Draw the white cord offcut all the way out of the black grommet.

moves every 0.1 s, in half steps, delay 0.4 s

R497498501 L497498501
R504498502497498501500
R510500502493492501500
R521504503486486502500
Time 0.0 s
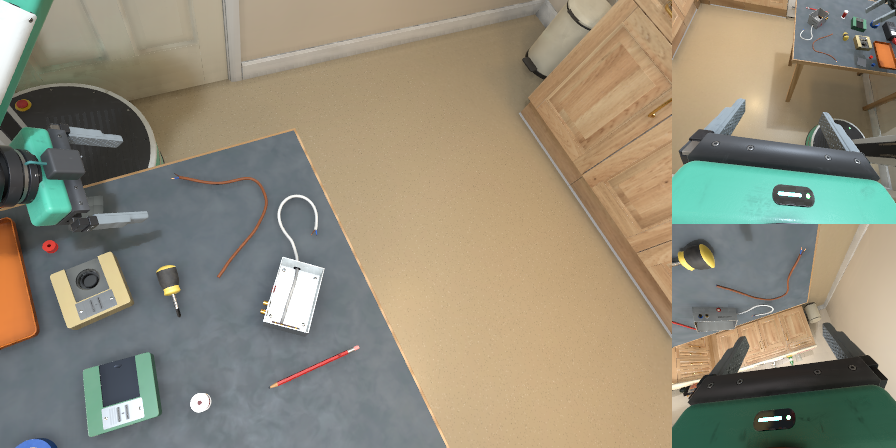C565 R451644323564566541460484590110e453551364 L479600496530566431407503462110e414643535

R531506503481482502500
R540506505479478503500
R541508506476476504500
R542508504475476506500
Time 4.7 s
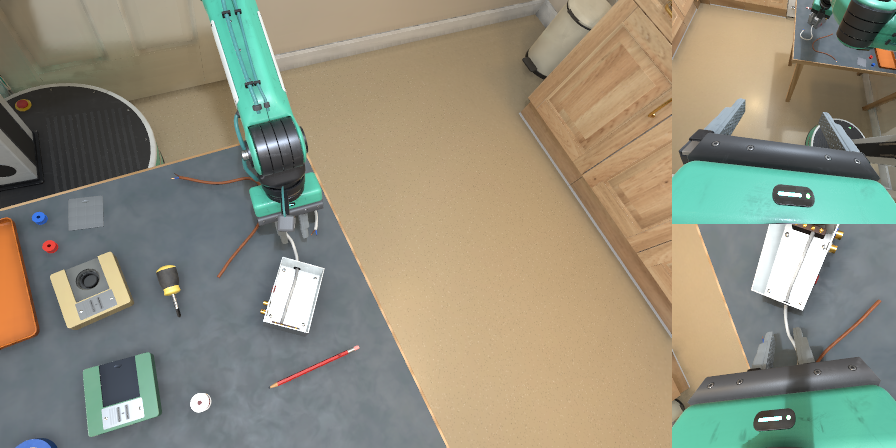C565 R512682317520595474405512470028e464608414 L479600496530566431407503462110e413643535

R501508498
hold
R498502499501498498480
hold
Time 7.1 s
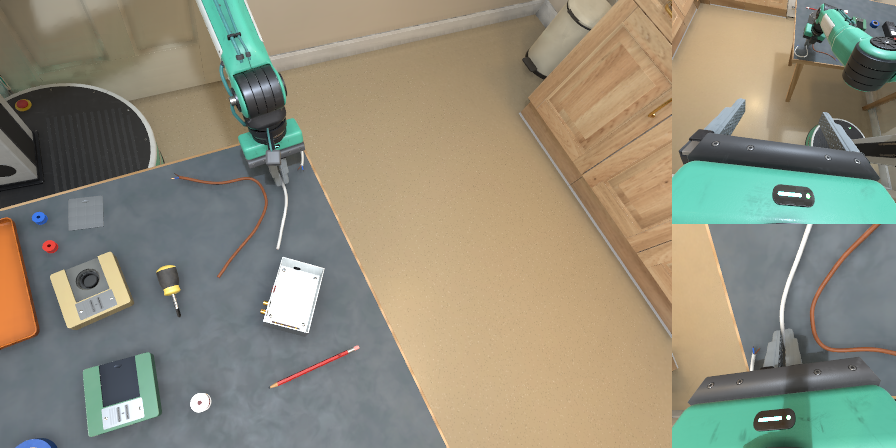C565 R505692352522595477408512462005e448611440 L479600497530566431407503463110e414643536

hold
hold
R498500499
hold
hold
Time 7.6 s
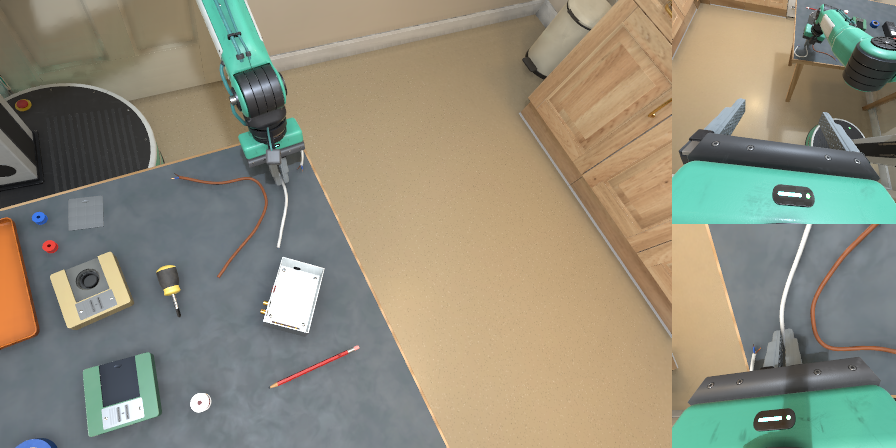C565 R505692352522595477408512462005e448611440 L479600497530566431407503462110e414643536

R498500499500500500530
hold
hold
hold
Re509484491
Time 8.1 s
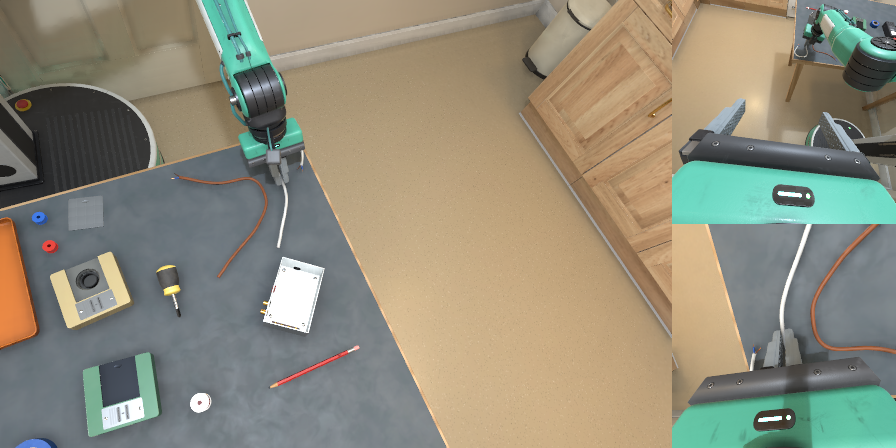C565 R505692352522595477408512462005e448611440 L479600497530566431407503462110e414643536

Re515454482
R495502496e518438475
R496502494e523430464
Re520426461
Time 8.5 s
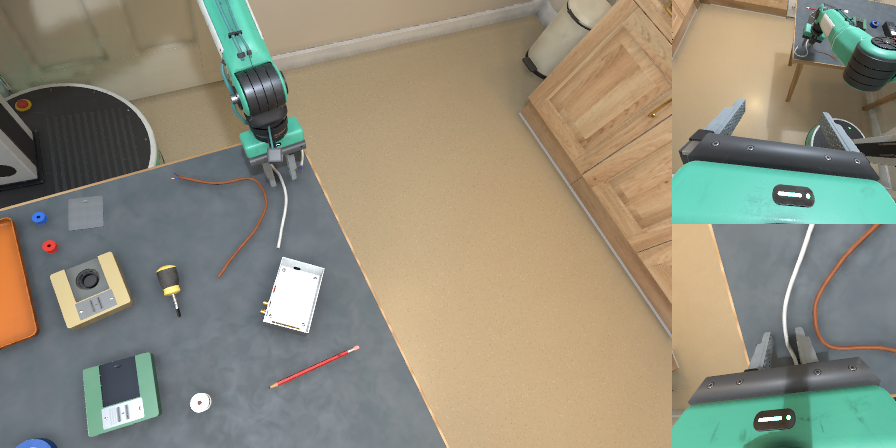C565 R506692352523595477409512461034e448610441 L479600497530566431407503462110e414643536

R498502495e518426456
Re518434451
Re516432446
R498502495e516438441
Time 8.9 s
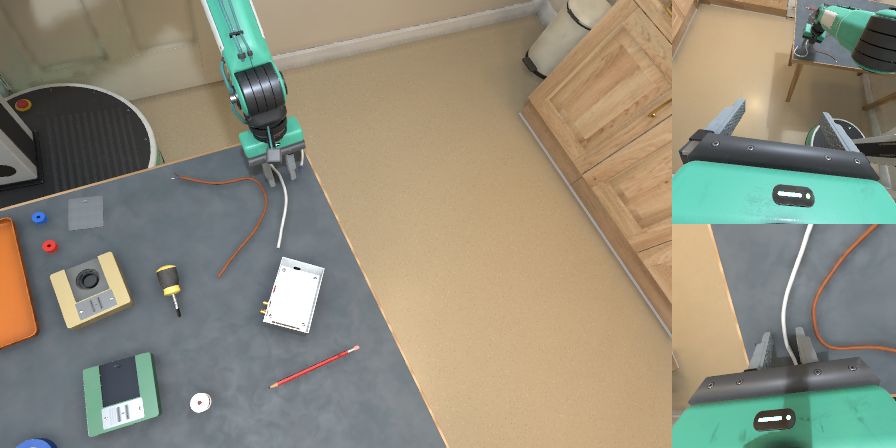C565 R506692352522595477409512461035e451597436 L479600497530566431407503463110e414643535

R498492495501500498500e507452455
R497476497e497468483
R493452506499500497500e482470511
R488426512497500497500e466460531
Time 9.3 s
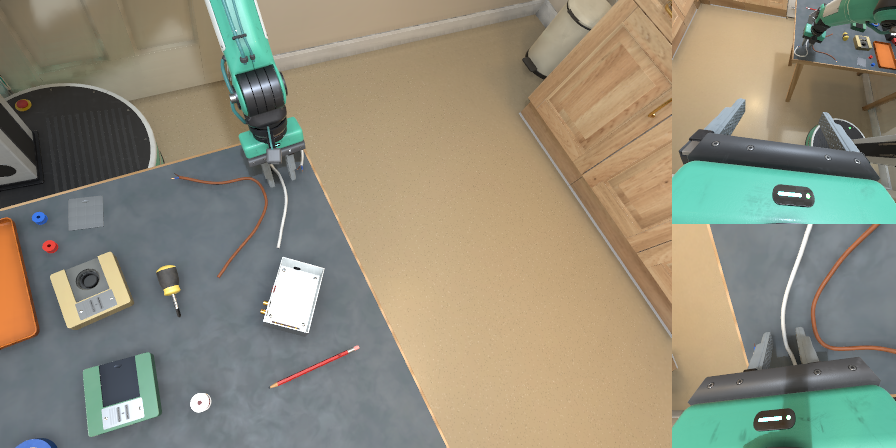C565 R505692352522595477409512461035e454581426 L479600497530566431407503462110e414643536

R481416518497500497500e458460540 L495498502
R475416521497500497500e452460542
R477430520497500497500e455458530
R482450516496500498500e466472522
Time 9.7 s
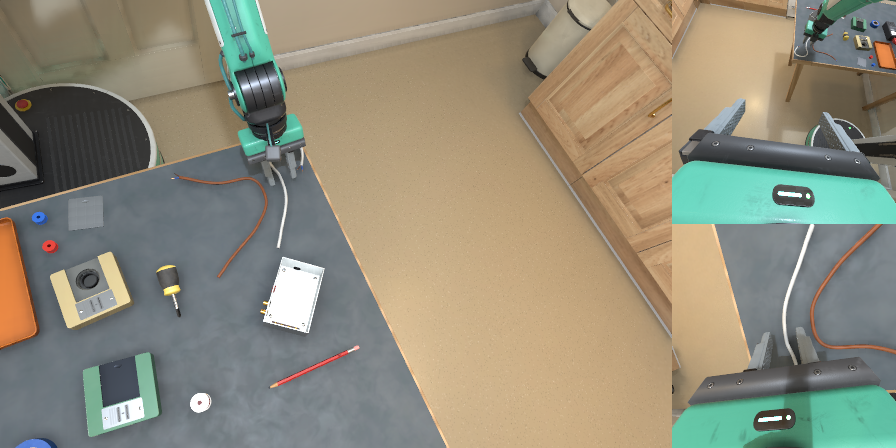C565 R505687352523594477409513461035e453571421 L479600496530566431407503463110e414643535

R490472508
R497488503
hold
hold
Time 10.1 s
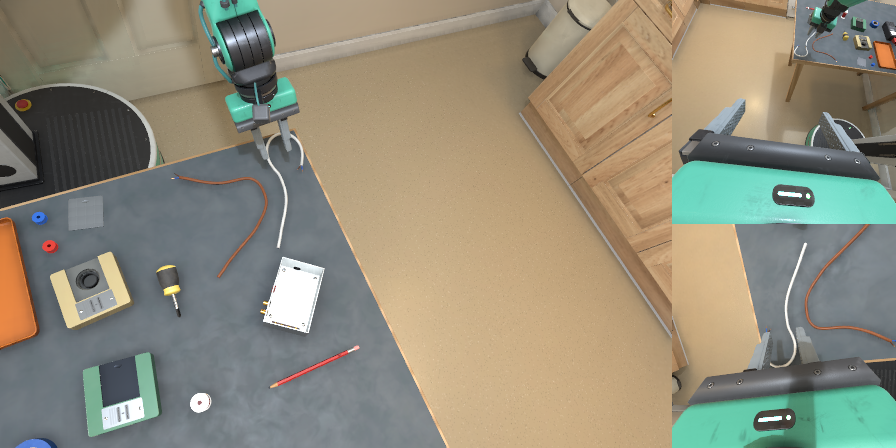C565 R501670357526593475409515461035e442560428 L479600497530566431407503463110e414643536

hold
hold
hold
hold
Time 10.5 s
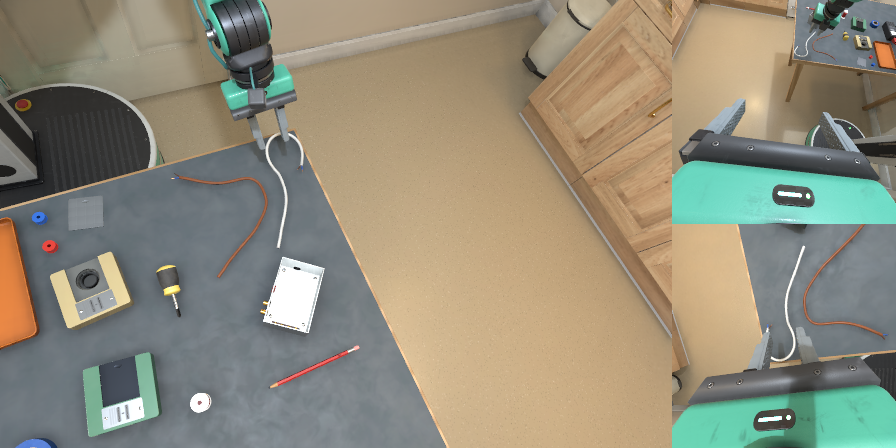C565 R500666358526593474409514461035e440558431 L479600497530566431407503463110e414643535

hold
hold
hold
hold
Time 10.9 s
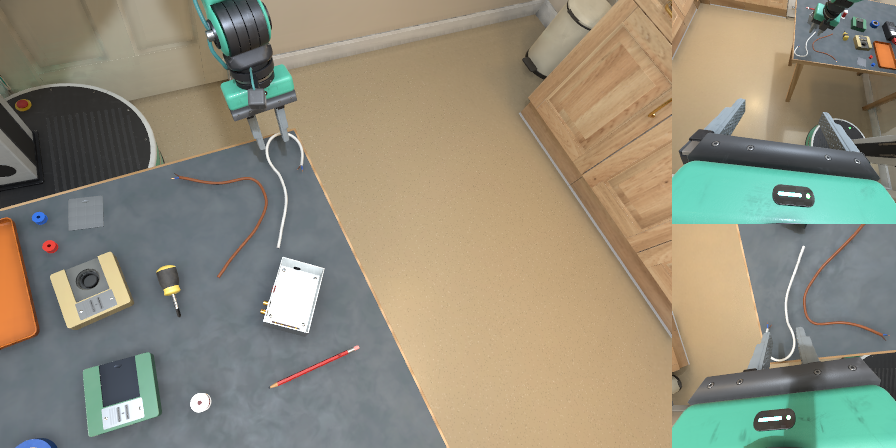C565 R500666358526593474409514461035e440558431 L479600497530566431407503462110e414643535

hold
hold
hold
hold
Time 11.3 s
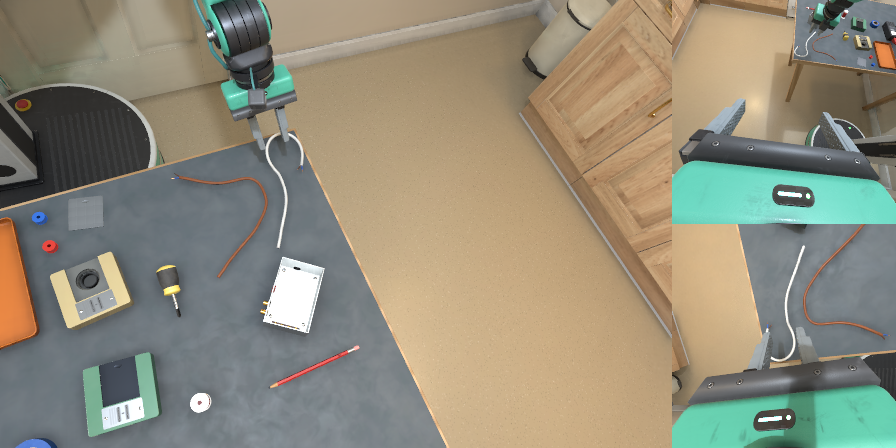C565 R500666358526593474409514461035e440558431 L479600497530566431407503462110e414643535

done
